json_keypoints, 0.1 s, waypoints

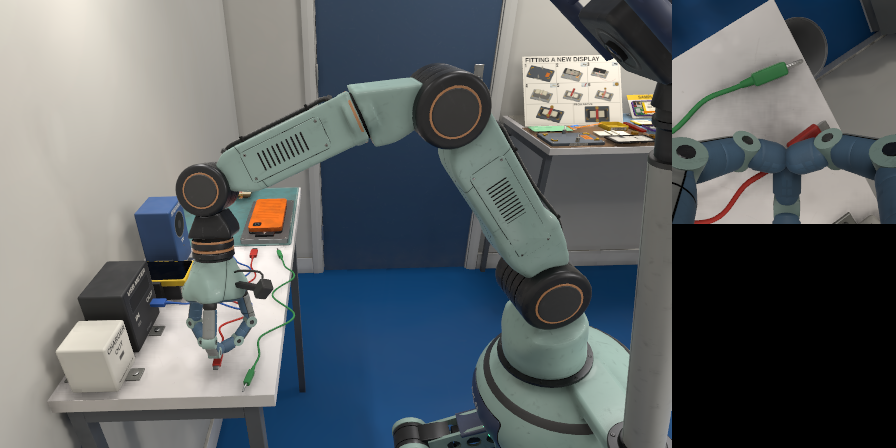R 515 104 35, 1 30 -95, 87 46 16, 0, tips 0 -6 133, 8 5 130, -6 6 134. Base. Camera 352 607 516, -3 -88 -47, -100 4 -2
{"arm": {"points": [513.0, 68.4, 149.5, 505.7, 99.5, 33.4, 523.4, 108.9, 36.5], "thumb": [0.0, -6.2, 133.2], "index": [8.4, 4.7, 130.1], "middle": [-6.2, 5.8, 133.6]}, "base": [0.0, 0.0, 0.000]}

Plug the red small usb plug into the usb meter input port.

{"arm": {"points": [507.4, 62.0, 152.8, 504.1, 95.5, 37.1, 522.7, 102.6, 40.4], "thumb": [0.0, 5.3, 124.7], "index": [-2.2, -0.9, 122.6], "middle": [8.3, -4.7, 120.0]}, "base": [0.4, 0.1, 0.000]}
